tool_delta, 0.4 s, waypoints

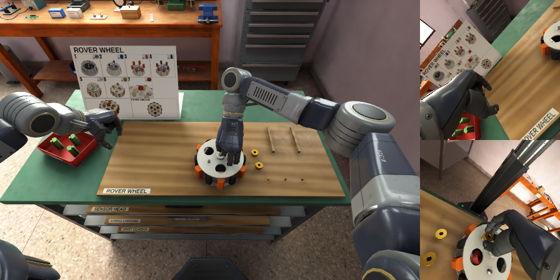R 75 528 343, 0 100 -1, -14 -1 -99, 18, tips 14 30 124, 24 63 125, 6 64 125, -10 43 56, -22 42 51. L -294 464 366, 0 100 0, -26 0 -96, 23, tips 15 -20 125, 15 -73 126, 7 -44 74, -10 -40 66, -21 -39 60. Base. Head 0 52. Camera 638, 0 79 61, 100 0 0

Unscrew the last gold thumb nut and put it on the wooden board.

R524494489500500532485t502515495i499494498m500491496r500500500l501499500 L500500500500500500499t500500500i500500500m500501500r500500500l501500500 B500500500 E500500
